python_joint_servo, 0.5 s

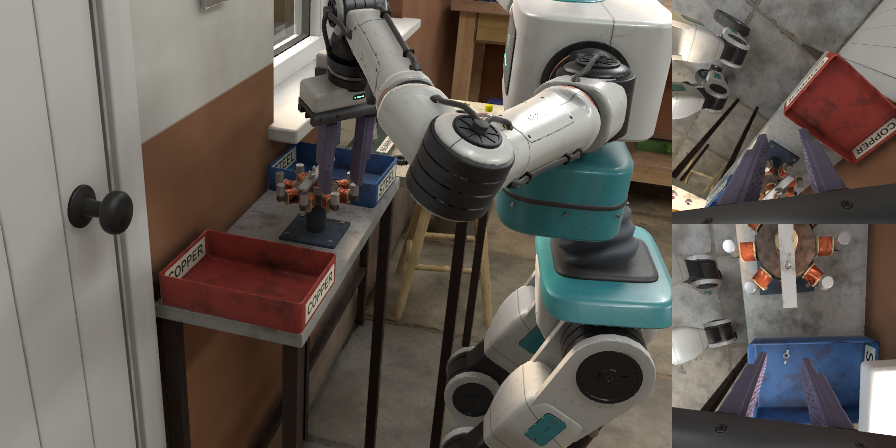R joints 121 34 -121 112 -70 70 -3, 411 -141 124, 0 1 -100, 94 -33 0, 46. L joints 87 63 -67 126 103 -93 13, 369 200 192, 9 -23 -97, 79 61 -8, 42. Torso joints 326. Base. Camera 211 1196 619, 14 -88 -44, -98 -18 4
right.servo_j([2.105, 0.586, -2.106, 1.947, -1.219, 1.219, -0.058])
right.gripper.move(0.046)
left.servo_j([1.523, 1.105, -1.170, 2.205, 1.794, -1.618, 0.231])
left.gripper.move(0.042)
torso.move(0.326)
base.move(0.000, 0.000, 0.000)

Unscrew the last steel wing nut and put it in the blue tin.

right.servo_j([2.202, 0.266, -2.066, 1.723, -0.981, 1.229, 0.713])
left.servo_j([1.524, 1.105, -1.169, 2.204, 1.796, -1.620, 0.232])
torso.move(0.325)
